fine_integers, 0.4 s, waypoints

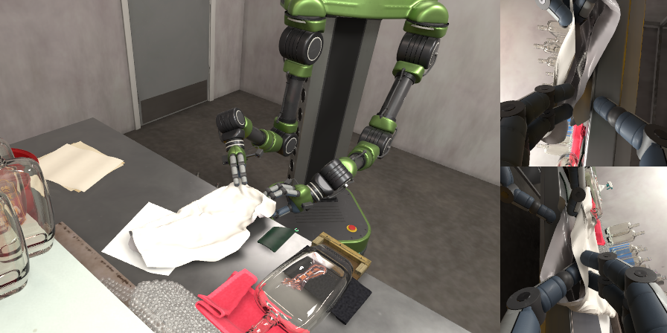R 507 -458 789, 100 2 -10, 10 -20 97, 0, tips 0 -6 146, 12 5 148, -12 4 147. L 579 -392 767, 32 -94 10, 3 -10 -99, 19, tips 0 19 145, 12 -18 147, -12 -17 147. Camera 1350 -570 1403, -83 13 -55, 11 99 7
50742,-45770,78947,14306,11832,13161,0,0,-566,14616,1152,545,14755,-1151,387,14733,57941,-39193,76715,-3267,19302,-21364,1923,0,1883,14546,1151,-1771,14675,-1151,-1729,14682

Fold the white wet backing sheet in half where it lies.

50736,-45757,78939,14298,11846,13169,0,0,1157,13694,1151,-838,14105,-1152,-982,14096,58264,-39945,76697,-3271,19323,-21348,1980,0,1866,14541,1151,-1763,14675,-1151,-1829,14604
